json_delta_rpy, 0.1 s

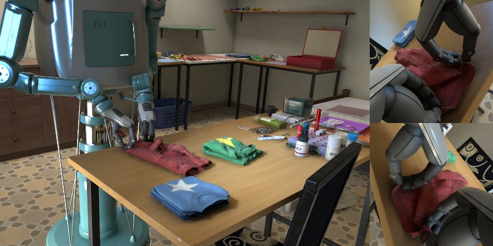R 278 -41 16, 2 1 -100, 83 55 2, 1, tips 17 43 120, 21 59 123, 4 60 123. L 266 60 15, 1 -1 -100, -95 31 -1, 0, tips 16 -44 120, 20 -58 123, 4 -59 122. Base. Camera 1267 -648 440, -71 64 -28, 66 75 4

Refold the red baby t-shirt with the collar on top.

{"right": {"position": {"x": 0.4, "y": 0.6, "z": -0.2}, "grip": 0.00, "index": {"index_x": -0.3, "index_y": -1.0, "index_z": -0.3}, "middle": {"middle_x": 0.0, "middle_y": -1.0, "middle_z": 0.2}}, "left": {"position": {"x": 0.6, "y": -0.5, "z": -0.1}, "thumb": {"thumb_x": 0.0, "thumb_y": -1.0, "thumb_z": -0.4}, "index": {"index_x": 0.0, "index_y": 1.0, "index_z": -0.4}, "middle": {"middle_x": 0.4, "middle_y": 1.3, "middle_z": -0.2}}}
